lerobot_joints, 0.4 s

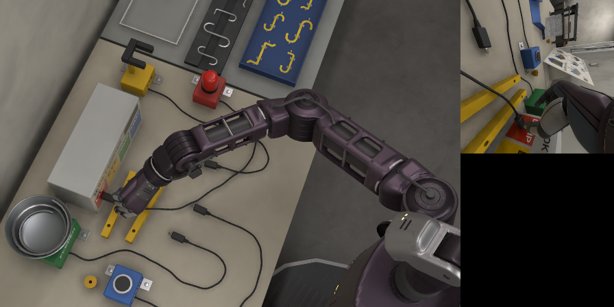R joints 72 18 -76 81 -102 44 117, 588 97 84, 62 16 -77, -28 96 -2, 19, tips 14 18 104, 13 61 105, 6 37 57, -9 35 51, -18 33 46. Torso joints 578. Base. Camera 256 343 1373, 15 -34 -93, -83 -56 7
{"j1.pos": 71.5, "j2.pos": 18.4, "j3.pos": -76.2, "j4.pos": 80.9, "j5.pos": -102.3, "j6.pos": 43.6, "j7.pos": 116.7, "grip.pos": 23, "thumb_x.pos": 13.7, "thumb_y.pos": 17.9, "thumb_z.pos": 104.1, "index_x.pos": 12.6, "index_y.pos": 61.4, "index_z.pos": 105.0, "middle_x.pos": 5.6, "middle_y.pos": 36.7, "middle_z.pos": 56.7, "ring_x.pos": -8.8, "ring_y.pos": 34.7, "ring_z.pos": 50.9, "little_x.pos": -18.4, "little_y.pos": 33.5, "little_z.pos": 46.1, "t1.pos": 578.3, "forward.pos": 0.0, "left.pos": 0.0, "turn_left.pos": 0.0}

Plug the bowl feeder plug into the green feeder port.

{"j1.pos": 65.0, "j2.pos": 27.5, "j3.pos": -76.5, "j4.pos": 110.4, "j5.pos": -130.6, "j6.pos": 48.4, "j7.pos": 147.4, "grip.pos": 24, "thumb_x.pos": 12.3, "thumb_y.pos": 17.5, "thumb_z.pos": 104.1, "index_x.pos": 12.8, "index_y.pos": 61.6, "index_z.pos": 104.8, "middle_x.pos": 5.6, "middle_y.pos": 35.9, "middle_z.pos": 61.4, "ring_x.pos": -8.8, "ring_y.pos": 34.5, "ring_z.pos": 54.1, "little_x.pos": -18.1, "little_y.pos": 33.1, "little_z.pos": 49.1, "t1.pos": 578.2, "forward.pos": 0.1, "left.pos": 0.0, "turn_left.pos": 0.0}
